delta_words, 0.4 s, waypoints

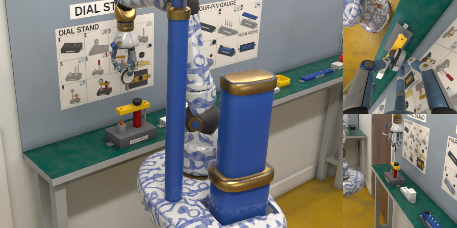R -147 626 1714, 0 100 0, -64 0 77, 12, tips 0 -22 147, 9 6 144, -7 6 144. Base. Camera 895, 1 42 91, 100 -2 0

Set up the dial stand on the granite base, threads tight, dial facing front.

R left 21 down 17 near 19 tipaway 0 close 12t500518492i503491498m500488496 B500500500
